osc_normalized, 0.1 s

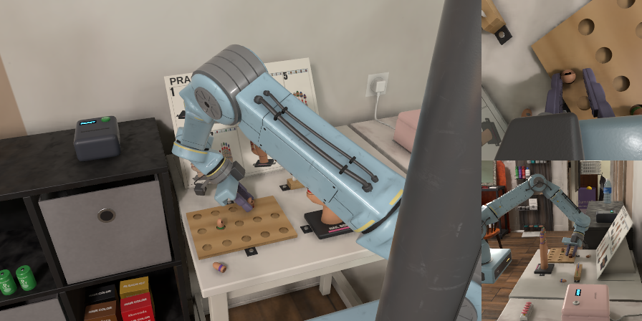R 545 133 25, -24 -59 -77, -93 38 -1, 28. Base. Camera -216 359 608, 83 -23 -51, -28 -96 -3

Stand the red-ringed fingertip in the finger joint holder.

[0.002, -0.002, 0.002, 0.000, 0.000, 0.000, 0.20, 0.000, 0.000, 0.000]
